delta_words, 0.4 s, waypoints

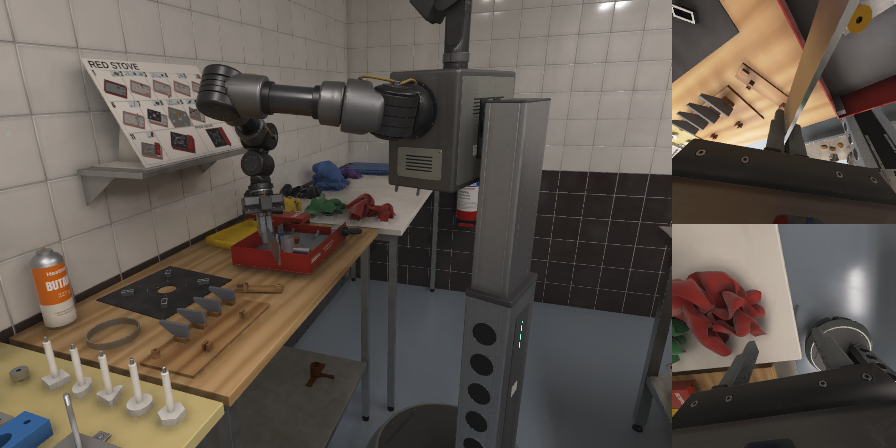R 275 381 1649, -8 98 15, 93 13 -34, 76. L -200 386 1111, 10 95 -30, 92 2 39, 3. Camera 513, -1 30 95, 100 2 0

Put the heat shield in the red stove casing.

R right 0 L right 37 up 3 away 143 ccw 26 tipright 1 close 2
